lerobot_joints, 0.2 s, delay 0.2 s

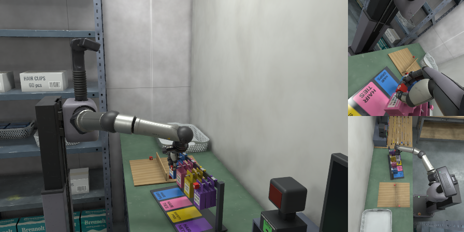R joints 123 63 37 55 -31 -95 -116, 452 -413 190, 2 0 -100, -14 99 0, 13, tips 13 26 104, 19 51 105, 6 52 105, -8 36 47. Torso joints 823. Base. Camera 207 -1529 721, 21 94 -26, 98 -21 1
{"j1.pos": 122.9, "j2.pos": 62.6, "j3.pos": 37.2, "j4.pos": 55.4, "j5.pos": -31.1, "j6.pos": -95.5, "j7.pos": -116.0, "grip.pos": 16, "thumb_x.pos": 12.5, "thumb_y.pos": 26.1, "thumb_z.pos": 103.9, "index_x.pos": 19.3, "index_y.pos": 50.8, "index_z.pos": 105.2, "middle_x.pos": 5.8, "middle_y.pos": 51.8, "middle_z.pos": 104.8, "ring_x.pos": -8.3, "ring_y.pos": 35.7, "ring_z.pos": 47.2, "t1.pos": 822.8, "forward.pos": 0.0, "left.pos": 0.0, "turn_left.pos": 0.0}

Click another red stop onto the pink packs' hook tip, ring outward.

{"j1.pos": 120.2, "j2.pos": 59.7, "j3.pos": 37.7, "j4.pos": 51.6, "j5.pos": -28.7, "j6.pos": -95.1, "j7.pos": -114.3, "grip.pos": 0, "thumb_x.pos": 15.1, "thumb_y.pos": 46.0, "thumb_z.pos": 96.1, "index_x.pos": 17.8, "index_y.pos": 39.7, "index_z.pos": 101.2, "middle_x.pos": 5.0, "middle_y.pos": 42.2, "middle_z.pos": 100.7, "ring_x.pos": -8.2, "ring_y.pos": 35.7, "ring_z.pos": 47.1, "t1.pos": 822.8, "forward.pos": 0.1, "left.pos": 0.1, "turn_left.pos": 0.0}
